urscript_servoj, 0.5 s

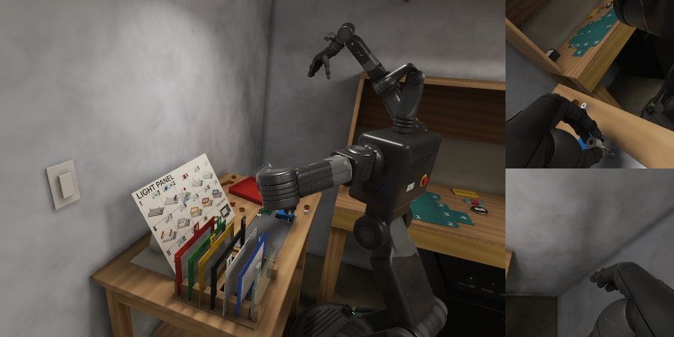R joints 130 20 -75 54 -97 104 -147, 519 -160 574, 0 0 -100, 100 0 0, 96, tips 15 -12 123, 21 106 124, 4 106 125, -13 107 122, -28 104 102. L joints 93 92 -113 130 120 -52 -70, 240 255 78, -1 -12 -99, -1 99 -12, 8, tips 15 -35 125, 24 -57 126, 6 -59 125, -10 -43 56, -22 -42 51. Torso joints 359. Base. Camera -434 1021 656, 71 -59 -37, -62 -78 6
servoj([2.2706, 0.3574, -1.3161, 0.9382, -1.6974, 1.8138, -2.5696]) # right
rq_move(0) # right
set_thumb([0.015, -0.012, 0.123]) # right
set_index([0.021, 0.106, 0.124]) # right
set_middle([0.004, 0.106, 0.125]) # right
set_ring([-0.013, 0.107, 0.122]) # right
set_little([-0.028, 0.104, 0.102]) # right
servoj([1.6287, 1.6014, -1.9802, 2.2603, 2.0865, -0.9067, -1.2269]) # left
rq_move(233) # left
set_thumb([0.015, -0.035, 0.125]) # left
set_index([0.024, -0.057, 0.126]) # left
set_middle([0.006, -0.059, 0.125]) # left
set_ring([-0.010, -0.043, 0.056]) # left
set_little([-0.022, -0.042, 0.051]) # left
set_torso([0.359])
set_base([0.000, 0.000, 0.0000])

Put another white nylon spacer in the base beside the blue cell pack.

servoj([1.6010, 1.5765, -1.9980, 2.2495, 2.0623, -0.8707, -1.2296]) # left
rq_move(255) # left
set_thumb([0.015, -0.049, 0.121]) # left
set_index([0.022, -0.050, 0.123]) # left
set_middle([0.006, -0.054, 0.123]) # left
set_ring([-0.010, -0.044, 0.055]) # left
set_little([-0.021, -0.041, 0.052]) # left
set_base([0.000, 0.000, -0.0002])
